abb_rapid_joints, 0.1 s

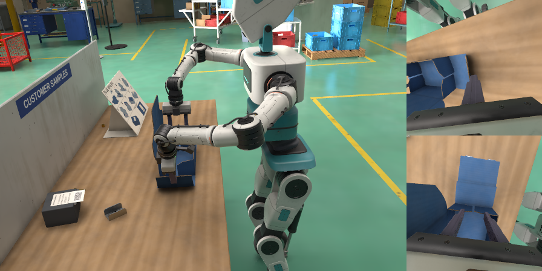R joints 97 27 -107 98 95 -75 -18, 456 -99 91, 0 0 -100, -100 5 0, 59. L joints 82 60 -93 92 106 -70 25, 475 261 73, -2 -38 -93, 4 92 -38, 0. Torso joints 387. Base. Camera 369 1442 820, -2 -90 -43, -100 5 -6
T_ROB_R: MoveAbsJ [97.2,27.1,-106.9,97.6,94.7,-75.5,-18.0], vmax, fine, tool0;
T_ROB_R: g_MoveTo 59.1;
T_ROB_L: MoveAbsJ [81.7,59.9,-92.8,91.9,105.9,-69.8,24.6], vmax, fine, tool0;
T_ROB_L: g_MoveTo 0.0;
Set_torso [387.1];
Set_base [0.0,0.0,0.0];

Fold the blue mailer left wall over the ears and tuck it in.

T_ROB_R: MoveAbsJ [96.3,27.0,-107.4,97.1,94.3,-74.9,-18.5], vmax, fine, tool0;
T_ROB_R: g_MoveTo 59.6;
T_ROB_L: MoveAbsJ [80.3,59.4,-90.1,92.2,111.0,-68.7,23.4], vmax, fine, tool0;
T_ROB_L: g_MoveTo 0.1;
Set_base [0.0,0.1,0.0];
